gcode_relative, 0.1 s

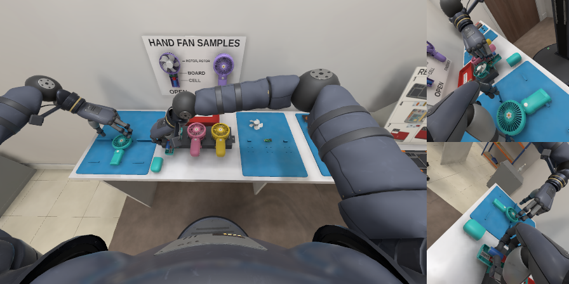R 435 161 66, 9 -3 -100, 6 100 -2, 3, tips 18 33 107, 18 57 109, 6 45 62, -10 42 56, -22 42 51. L 489 377 73, 0 0 -100, 5 100 0, 88, tips 15 5 124, 23 -99 125, 6 -99 125, -10 -40 66, -21 -39 59. Base. Head -2 55. Camera 122 -1 522, 57 -2 -82, -4 -100 0

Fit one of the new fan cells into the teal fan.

T1 G91 G1 X0.1 Y0.1 Z-2.4 A0.0 B0.0 C0.0 S0.0
T2 G91 G1 X0.0 Y0.0 Z0.0 A0.0 B0.0 C0.0 S88.5
